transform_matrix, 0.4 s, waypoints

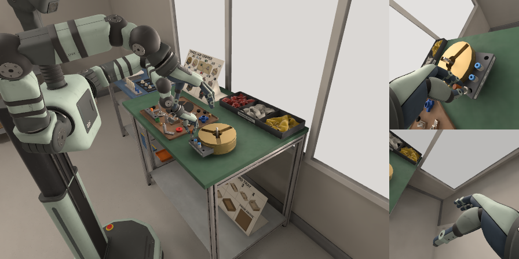R 525 -250 458, 0 0 -100, 100 0 0, 81, tips 13 -10 103, 18 89 104, 3 89 105, -11 90 102. L 514 156 101, -1 -1 -100, -99 -14 1, 5, tips 13 -29 104, 21 -45 105, 5 -47 105, -8 -36 46. Base. Camera 515 -851 762, 1 84 -54, 100 -6 -7
right matrix: 0.000 1.000 -0.002 0.525 1.000 0.000 -0.001 -0.250 -0.001 -0.002 -1.000 0.458; gripper: 0.081; thumb: 0.013 -0.010 0.103; index: 0.018 0.089 0.104; middle: 0.003 0.089 0.105; ring: -0.011 0.090 0.102
left matrix: 0.141 -0.990 -0.006 0.514 -0.990 -0.141 -0.012 0.156 0.011 0.008 -1.000 0.101; gripper: 0.005; thumb: 0.013 -0.029 0.104; index: 0.021 -0.045 0.105; middle: 0.005 -0.047 0.105; ring: -0.008 -0.036 0.046
base: 0.000 0.000 0.000

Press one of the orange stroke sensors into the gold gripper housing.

right matrix: 0.000 1.000 -0.002 0.525 1.000 0.000 -0.002 -0.250 -0.002 -0.002 -1.000 0.458
left matrix: 0.141 -0.990 -0.007 0.516 -0.990 -0.141 -0.012 0.155 0.011 0.008 -1.000 0.095; gripper: 0.000; thumb: 0.014 -0.038 0.101; index: 0.019 -0.040 0.104; middle: 0.005 -0.042 0.103; ring: -0.008 -0.037 0.046
